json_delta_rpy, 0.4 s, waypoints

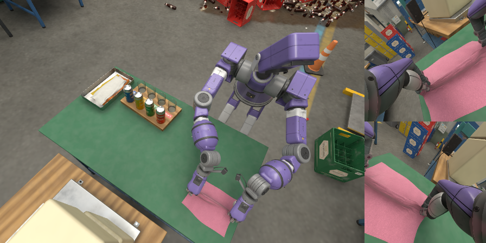R 724 -2 47, -1 0 -100, 100 -1 -1, 0, tips 15 37 125, 17 52 126, 4 50 126, -13 47 122. L 718 191 48, 1 1 -100, -100 1 -1, 0, tips 14 -43 125, 22 -55 127, 4 -54 125, -12 -47 122. Base. Camera 975 2 1035, -48 -23 -85, -53 84 6

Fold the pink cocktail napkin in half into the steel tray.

{"right": {"position": {"x": 0.1, "y": 0.1, "z": 34.4}, "thumb": {"thumb_x": 2.4, "thumb_y": 23.1, "thumb_z": -9.1}, "index": {"index_x": 2.5, "index_y": -15.3, "index_z": -5.9}, "middle": {"middle_x": 0.4, "middle_y": -6.1, "middle_z": -3.1}, "ring": {"ring_x": 0.0, "ring_y": -0.1, "ring_z": 0.0}}, "left": {"position": {"x": 0.0, "y": -0.3, "z": 34.0}, "thumb": {"thumb_x": 3.0, "thumb_y": -26.6, "thumb_z": -10.7}, "index": {"index_x": -2.3, "index_y": 16.5, "index_z": -7.1}, "middle": {"middle_x": 0.3, "middle_y": 6.6, "middle_z": -3.2}, "ring": {"ring_x": 0.4, "ring_y": -0.3, "ring_z": 0.2}}, "base": {"forward": 0.1, "left": -0.2, "turn_left": 0.0}}
